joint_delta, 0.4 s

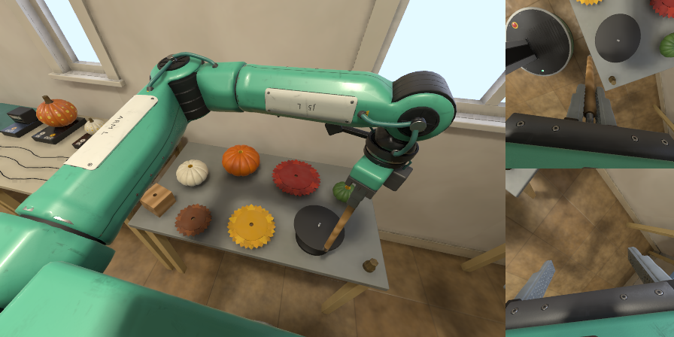R joints -20 64 26 125 -127 94 -36, 433 -549 300, 29 -23 -93, 75 -54 37, 110. L joints 98 1 -83 101 -82 95 158, 423 -131 446, 1 0 -100, 85 -53 1, 15. Torso joints 720. Base. Camera 132 16 792, 67 17 -72, 24 -97 0

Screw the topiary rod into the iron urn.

R509509484499499500509500 L498504499498499499494495 B546528464
